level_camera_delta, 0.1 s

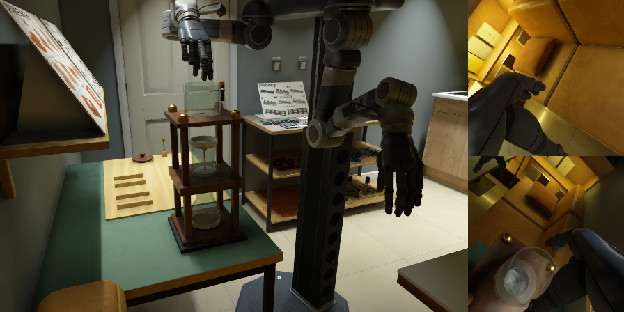R -88 71 909, -1 100 -1, 36 0 -93, 96, tips 15 -13 123, 23 105 125, 6 107 125, -10 40 71, -21 38 70. L 332 310 654, 0 100 0, 21 0 98, 96, tips 15 12 123, 21 -106 124, 4 -106 125, -13 -107 122, -28 -104 102. Base. Camera 547, 0 32 95, 100 0 0

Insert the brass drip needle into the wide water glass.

R500500500t500500501i500501500m500500500r500500496l500500493 L500500500500500500500 B500500500
